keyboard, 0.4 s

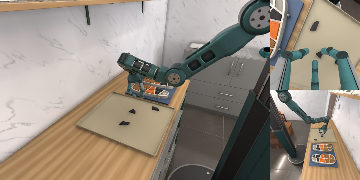R 29 515 807, 19 98 -11, -48 0 -88, 40, tips 0 -28 152, 25 14 152, -24 14 153. Base. Camera 622, 0 51 86, 100 -1 0

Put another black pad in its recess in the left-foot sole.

> a62 f24 s87 i3 e3 j4
